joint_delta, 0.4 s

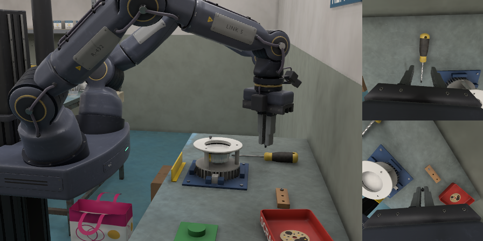R joints -8 51 13 68 -31 71 -25, 581 -93 145, 1 0 -100, 81 -58 0, 8. L joints -1 50 8 73 -31 60 15, 593 171 100, 5 0 -100, -12 -99 0, 44. Torso joints 505. Base. Camera 543 -1013 415, -17 95 -24, 98 18 0

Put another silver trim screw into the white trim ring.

R443402507698509436616492
